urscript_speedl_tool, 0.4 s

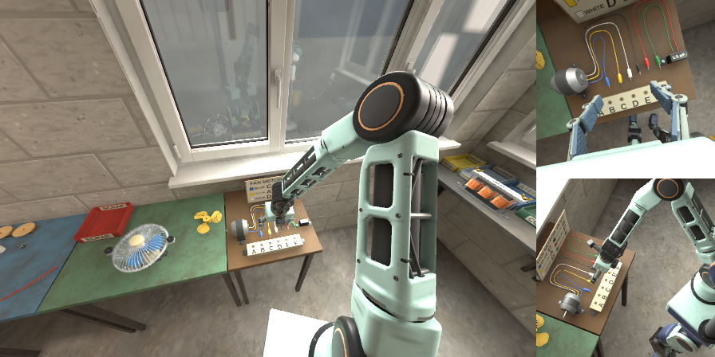R 32 679 436, -4 96 26, 98 0 18, 101. Base. Camera 1581, 0 68 73, 100 0 0

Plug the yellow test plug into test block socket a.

speedl(in_tool([0.035, -0.030, 0.075, 0.01, -0.62, 0.06]), a=5)
rq_move(183)
set_base([0.000, 0.000, 0.000])
